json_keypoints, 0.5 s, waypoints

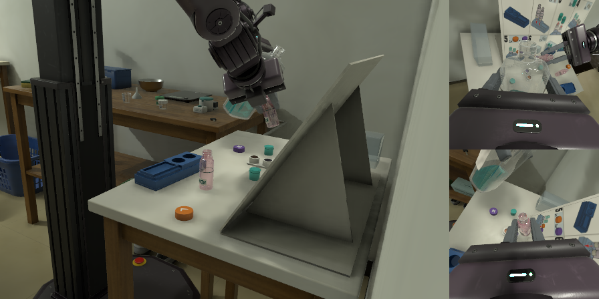R 395 101 148, 0 81 -59, 89 27 37, 26. L 334 222 202, 66 -41 -62, -33 -91 25, 82. Base. Camera 691 -599 289, -47 83 -31, 86 51 5
{"right": {"points": [394.9, 4.4, 218.3, 374.1, 95.1, 139.2, 415.1, 107.6, 156.1]}, "left": {"points": [254.5, 271.3, 276.4, 317.2, 175.2, 214.3, 351.1, 267.9, 188.8]}, "base": [0.0, 0.0, 0.000]}

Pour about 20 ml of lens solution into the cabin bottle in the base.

{"right": {"points": [416.8, 8.3, 221.7, 405.9, 100.0, 144.5, 422.9, 106.7, 152.6]}, "left": {"points": [276.1, 252.9, 281.6, 298.9, 136.3, 232.7, 340.8, 201.6, 183.1]}, "base": [-0.1, 0.0, 0.000]}
